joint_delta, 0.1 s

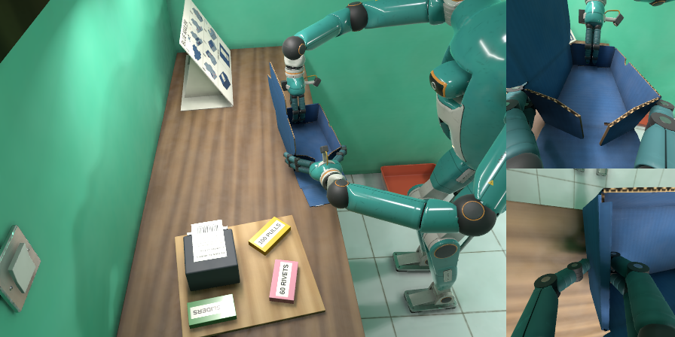R joints 82 44 -58 75 85 -84 -53, 566 -127 34, -3 20 -98, -14 97 20, 3, tips 0 -8 143, 12 12 146, -12 13 146. L joints 49 49 -40 82 136 -49 4, 533 78 49, 15 -96 -23, -99 -16 2, 126, tips 0 88 137, 12 -86 139, -12 -82 142. Torso joints 451. Base. Camera 694 1060 907, 2 -73 -68, -100 3 -6

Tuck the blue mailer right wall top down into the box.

R500500500501501500500497t500523487i500480491m500483492 L497502502502500501499500t500493504i500503502m500504502
